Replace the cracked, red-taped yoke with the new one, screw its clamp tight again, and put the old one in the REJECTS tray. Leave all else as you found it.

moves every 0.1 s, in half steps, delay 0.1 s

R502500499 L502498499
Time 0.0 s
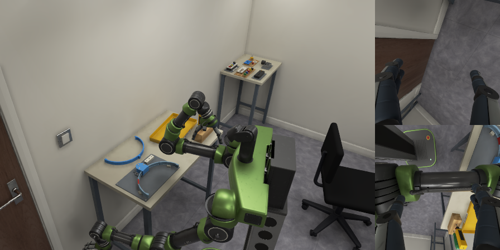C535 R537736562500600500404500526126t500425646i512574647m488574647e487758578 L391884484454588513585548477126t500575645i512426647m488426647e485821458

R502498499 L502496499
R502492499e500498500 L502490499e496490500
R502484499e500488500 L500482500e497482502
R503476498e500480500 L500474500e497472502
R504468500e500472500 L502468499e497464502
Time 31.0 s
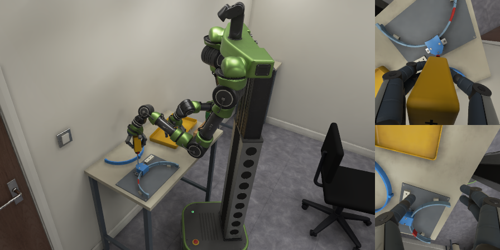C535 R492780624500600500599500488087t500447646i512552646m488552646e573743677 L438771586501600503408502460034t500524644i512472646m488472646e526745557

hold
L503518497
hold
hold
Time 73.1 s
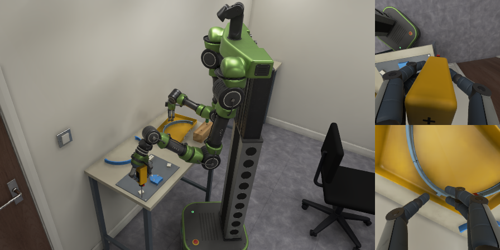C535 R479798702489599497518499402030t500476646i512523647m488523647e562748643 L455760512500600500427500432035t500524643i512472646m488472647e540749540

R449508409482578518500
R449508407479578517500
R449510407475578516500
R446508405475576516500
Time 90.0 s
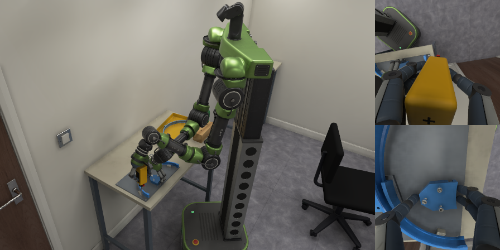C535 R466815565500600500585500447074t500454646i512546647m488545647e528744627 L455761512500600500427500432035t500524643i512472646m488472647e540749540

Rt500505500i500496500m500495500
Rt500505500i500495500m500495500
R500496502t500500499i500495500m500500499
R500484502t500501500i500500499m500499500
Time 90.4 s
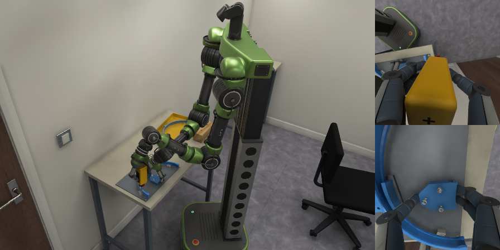C535 R466815565500600500585500447065t500459646i512541647m488541647e529744627 L455761512500600500427500432035t500524643i512472646m488472647e540749540

R500466502t500508499i500496499m500495499
R497434507t500515498i500492499m500490499
R487412515t500518497i500487499m500486499
R457420536
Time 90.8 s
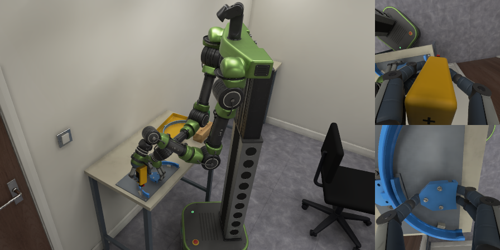C535 R465808565500600500585500447063t500460645i512541647m488541646e529745627 L455761512500600500427500432035t500524643i512472646m488472647e540749540

R427446559t500517497i500485498m500484498
R404474576
R399492580
R416514565
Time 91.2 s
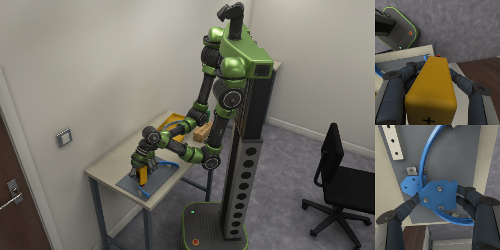C535 R453799575500600500585500447063t500461645i512541646m488540647e526745630 L455761512500600500427500432035t500524643i512472646m488472647e540749540

R443532547
R469532527
hold
R497506507
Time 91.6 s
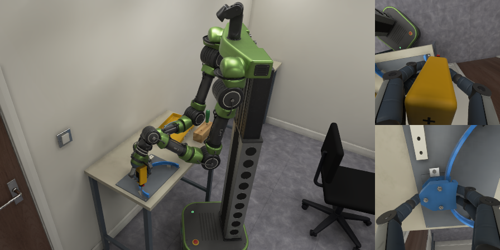C535 R443804583501600500585499447063t500461645i512541646m488540647e522744631 L454761512500600500427500432035t500524643i512472646m488472647e540749540

hold
hold
hold
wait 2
Lt500464482i500535485
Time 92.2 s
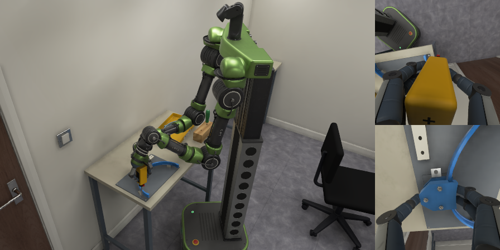C535 R443804583500600500585500447063t500461645i512541646m488540647e522744632 L455761512500600500427500432035t500524643i512472646m488472647e540749540

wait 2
R502502502496498501500
R502504502
R501506504496498501500
R500506502
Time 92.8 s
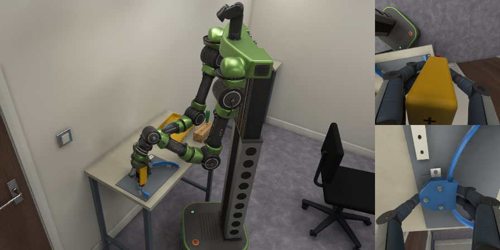C535 R443805583500600499585499448063t500461645i512541646m488540647e523744632 L455761512500600500427500432035t500524643i512472646m488472647e540749540

R500506502
R502504502
hold
hold
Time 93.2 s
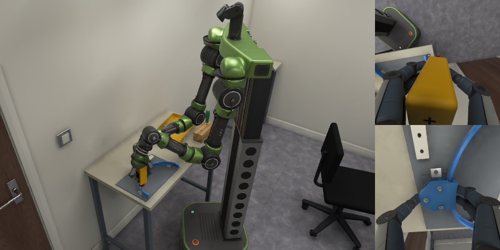C535 R442806583500600498586499448063t500461645i512541646m488540647e523745632 L455761512500600500427500432035t500524643i512472646m488472647e540749540

hold
hold
hold
R502506502
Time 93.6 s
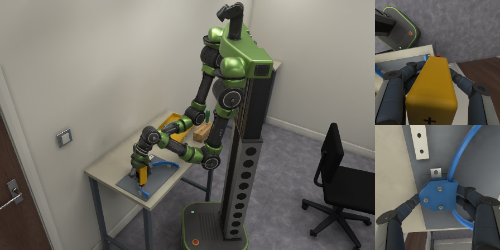C535 R443806583500600498586499448063t500461645i512541646m488540647e523745632 L455761512500600500427500432035t500524643i512472646m488472647e540749540

R502512502
R502514502
R502510502
hold
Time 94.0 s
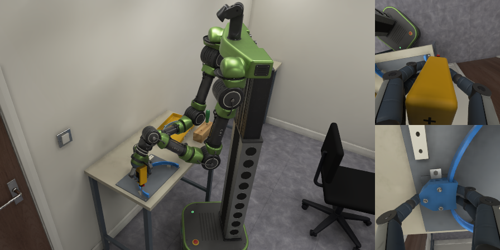C535 R443808583500600498586499448063t500461645i512541646m488540647e523745632 L455761512500600500427500432035t500524643i512472646m488472647e540749540

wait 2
Rt500513498i500489499m500488498
Rt500504500i500496500m500496500
Rt500499500i500501500m500501500
Rt500498500i500502500m500502500
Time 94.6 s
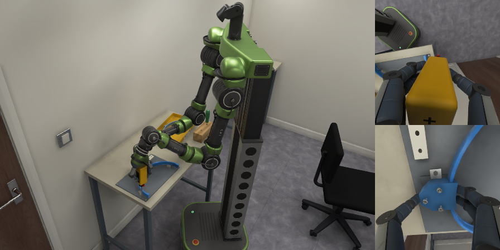C535 R443809583500600498586499448064t500460645i512541647m488541647e523744632 L455761512500600500427500432035t500524643i512472646m488472647e540749540

Rt500497500i500503500m500503500
Rt500496500i500504500m500504500
Rt500493500i500505500m500505500
R500500502t500495500i500503500
Rm500502500
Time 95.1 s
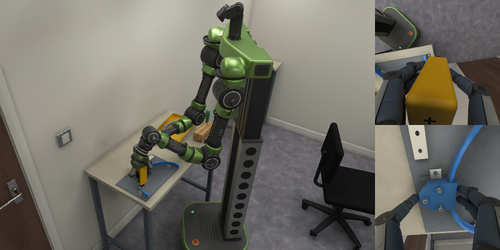C535 R443809583500600498586499448075t500453645i512546647m488546647e523744632 L455761512500600500427500432035t500524643i512472646m488472647e540749540

hold
R502498502
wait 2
R502478502t500492500i500508500m500508500 L495496534500502500500
R503454503498502502500t500484500i500516500m500516500 L486496569500504500500
R508418507492506510500i500515500 L476496604502508500500
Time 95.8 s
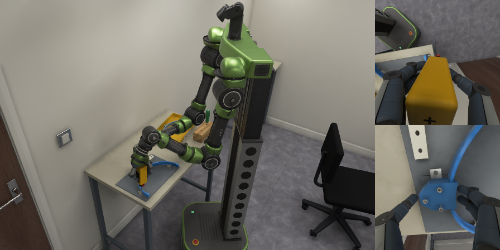C535 R443808583500600498586499448081t500450645i512548647m488548647e523744632 L454761513500600500427500432035t500524644i512472646m488472647e540749540

R513398512486510519500t500491500 L472496623502508500500
R524398517475518534500 L470498634504508499500
R531412522463524547500 L470498635503508497500
R539424526455528555500 L470498635503510497500
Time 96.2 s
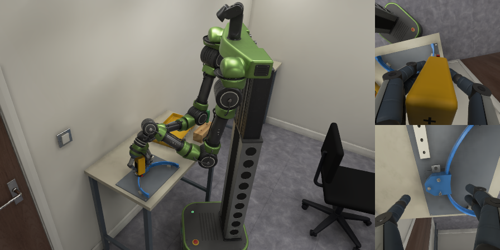C535 R444793584489599491582504444109t500436645i512562647m488562647e528747637 L450761532500600501424501436035t500524644i512472646m488472647e538748543

R539428528451528556500 L470496635502510500500
R539430526446526555500 L470496634502510500500
R537432527444524553500 L470498634504508499500
R536434525442522554500 L467498632504508499500
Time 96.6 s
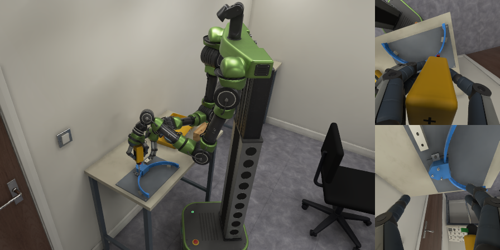C535 R449780588456584470569511429110t500436645i512563647m488562647e546750653 L445761555502600502420503440035t500524644i512472646m488472647e531747548

R534436523442520552500 L469498630504508499500
R531444520446516545500 L473496619504508499500
R524454515455512537500 L479496601504508499500
R500480498470506523500 L487496564
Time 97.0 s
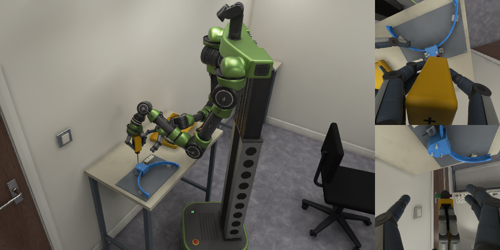C535 R454768592429554454557505418110t500436645i512563647m488562647e559748668 L439761578503600504417504444035t500524644i512472646m488472647e523744556

R475504479
R453522465 L499498504
R446528459
R448526460
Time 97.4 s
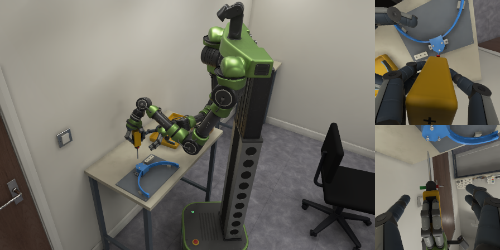C535 R451767590423540450555500416110t500436645i512563647m488562647e559748669 L437761586503600504416505446035t500524644i512472646m488472647e520742559

R454524467
R471516478
R485508489
hold
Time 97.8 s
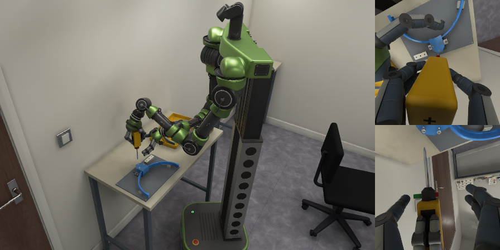C535 R442771584423540450554500416110t500436645i512563647m488562647e553749661 L437761586503600505416505446035t500524644i512472646m488472647e520742559

R500500498
hold
L502496500
hold
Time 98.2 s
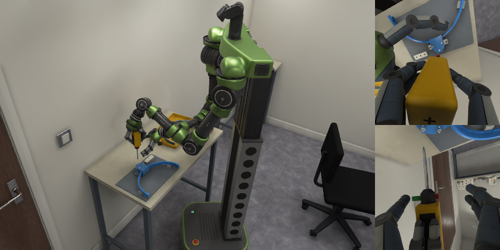C535 R442772583423540450555500416110t500436645i512563647m488562647e552749660 L437761586503600505416505446035t500524644i512472646m488472647e520742559

hold
hold
hold
L503496497
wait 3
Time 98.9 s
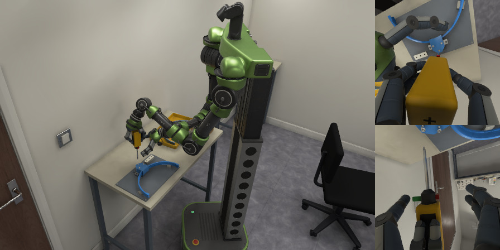C535 R442772583423540450555500416110t500436645i512563647m488562647e552749660 L437761586503600505416505446035t500524644i512472646m488472647e520742559

R508500492
R513500485502500500500
R516500480
R514498481
R513498483
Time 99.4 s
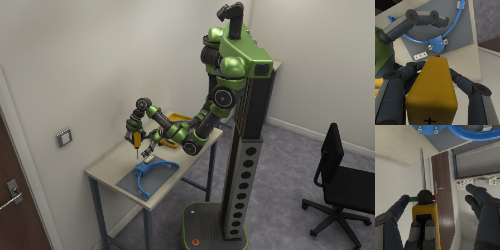C535 R443772581423541450554500416110t500435645i512563647m488562647e552749660 L437761586503600505416505446035t500524644i512472646m488472647e520742559

R511498485
R510498490t500503501
hold
hold
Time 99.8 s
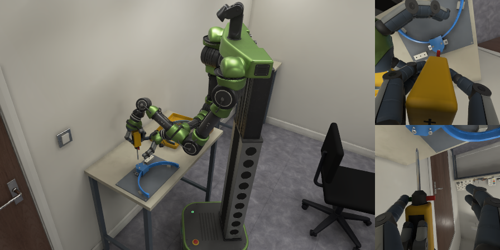C535 R444772579423541450554500416111t500434645i512563647m488562647e551750659 L437761586503600505416505446035t500524644i512472646m488472647e520742559

Rt500503501
Rt500504501
hold
Rt500505501
R507496503
R523486520
R544476542502498500500t500505501
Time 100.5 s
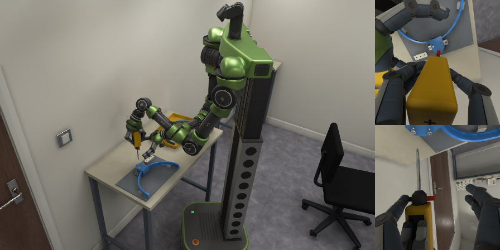C535 R445772579424541450555500416110t500435645i512563647m488562647e551750659 L437761586504600504416505446035t500524644i512472646m488472647e520742559

R566472565515496495500
R579478579530490489500 L506498501500502502500
R583494580545484482500t500498500 L525506503498514500500
R580508575556476475500t500497500 L544516505498524500500
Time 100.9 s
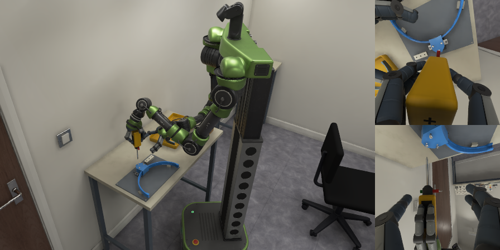C535 R456768590427549452558506419106t500439646i512563647m488562647e558748669 L438761586503600505416505447035t500524644i512472646m488472647e521742559

R574516568561472472500 L550530503500528500500
R572520566563468470500 L541536501500524500500
R571522564560464466500 L526530498
R572522566558462465500 L514516499500508500500
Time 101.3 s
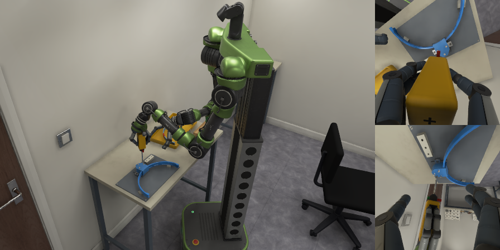C535 R469772602445576464573521435109t500436646i512563647m488562647e565745677 L445766587504600503409505460035t500524644i512472646m488472647e528745556

R572522568555460461500
R572522566551458460500
R572524566548456459500 L502498500
R569524563544456458500
